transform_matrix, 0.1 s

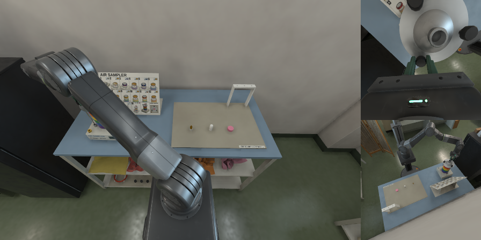R 489 562 1037, -1 0 -100, -51 -86 1, 27. Base. Head 1 49. Camera -91 4 1571, 65 1 -76, 2 -100 0
matrix: 0.858 -0.514 -0.005 0.489 -0.514 -0.858 -0.004 0.562 -0.002 0.006 -1.000 1.037; gripper: 0.027
base: 0.000 0.000 0.000
head: 0.018 0.859

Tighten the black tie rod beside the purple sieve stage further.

matrix: 0.545 -0.838 0.002 0.489 -0.838 -0.545 -0.004 0.563 0.004 0.001 -1.000 1.037; gripper: 0.000
head: 0.016 0.859
